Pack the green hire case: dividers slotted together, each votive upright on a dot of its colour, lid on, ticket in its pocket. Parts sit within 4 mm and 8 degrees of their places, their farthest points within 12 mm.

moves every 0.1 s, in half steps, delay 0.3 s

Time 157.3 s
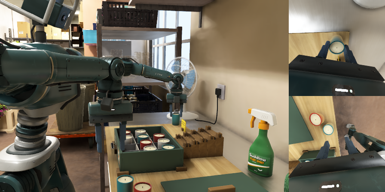C510 R477567406500600499404500473050e433508346 L544589592500600501600500492045e471517583

L466470406500516500500
L463472400500518500500
L461472399501518502500
L462470398499518503500
L462470398498518501500
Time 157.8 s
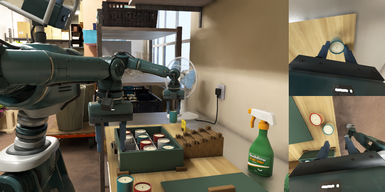C510 R477567406500600499404500473050e433508346 L537582573500600501598500481045e465509589

L462470398500518500500
L462472398500518500500e510474484
L461472397498518501500e518474476
L461472397498518501500e519476474
L461472399500518500500e524480467
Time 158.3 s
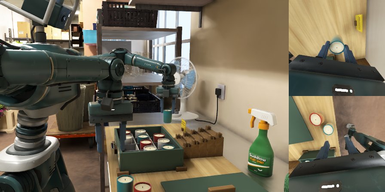C510 R477567406500600499404500473050e433508346 L526574546500600501594500465045e466504587

L463472400500518500500e526478462
L463478400500518500500e528480456
L465488408498518501500e529486454
L475516437498512501500
L489542466498506501500
